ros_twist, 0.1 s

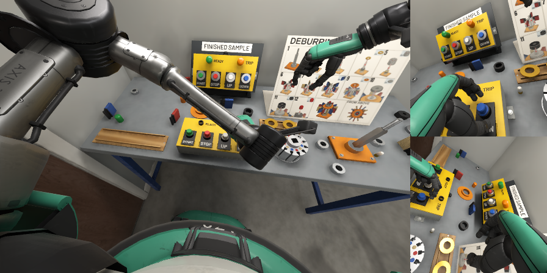R 542 -236 203, 0 1 -100, 35 93 1, 19, tips 15 23 124, 15 71 126, 6 43 74, -10 40 66, -21 40 59. L 398 -75 84, 21 -17 -96, -92 -37 -13, 44, tips 15 -17 124, 24 -77 125, 6 -77 125, -10 -41 61, -22 -39 55. Base. Head 9 49. Camera 121 11 464, 56 10 -82, 15 -99 -2

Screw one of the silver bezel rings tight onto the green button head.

right_twist: {linear: {x: 0.000, y: 0.000, z: 0.000}, angular: {x: 0.00, y: 0.00, z: 0.00}}
right_gripper: {position: 0.019}
right_thumb: {thumb_x: 0.000, thumb_y: 0.000, thumb_z: 0.000}
right_index: {index_x: 0.000, index_y: 0.000, index_z: 0.000}
right_middle: {middle_x: 0.000, middle_y: 0.000, middle_z: 0.000}
right_ring: {ring_x: 0.000, ring_y: 0.000, ring_z: 0.000}
right_little: {little_x: 0.000, little_y: 0.000, little_z: 0.000}
left_twist: {linear: {x: 0.000, y: 0.000, z: 0.000}, angular: {x: 0.00, y: 0.00, z: 0.00}}
left_gripper: {position: 0.050}
left_thumb: {thumb_x: 0.000, thumb_y: 0.000, thumb_z: 0.000}
left_index: {index_x: 0.000, index_y: 0.000, index_z: 0.000}
left_middle: {middle_x: 0.000, middle_y: 0.000, middle_z: 0.000}
left_ring: {ring_x: 0.001, ring_y: 0.000, ring_z: 0.013}
left_little: {little_x: 0.005, little_y: -0.005, little_z: 0.016}
cmd_vel: {linear: {x: 0.000, y: 0.000}, angular: {z: 0.00}}
head: {pan: 0.00, tilt: 0.00}
